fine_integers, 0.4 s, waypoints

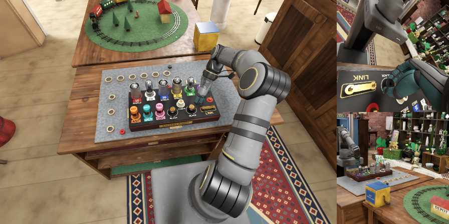R 446 -72 122, 1 1 -100, -69 72 0, 19, tips 13 21 104, 18 53 105, 3 53 105. Base. Head -9 56. Camera 10 147 725, 55 -8 -83, -15 -99 0
44602,-7227,12178,-11672,29090,41,1897,1257,2141,10449,1765,5250,10502,327,5345,10536,0,0,0,-1502,9803

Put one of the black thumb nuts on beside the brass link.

43630,-8996,11062,-12012,28950,20,400,1294,3001,10257,1783,4660,10337,347,4955,10407,4,11,0,-1497,9801
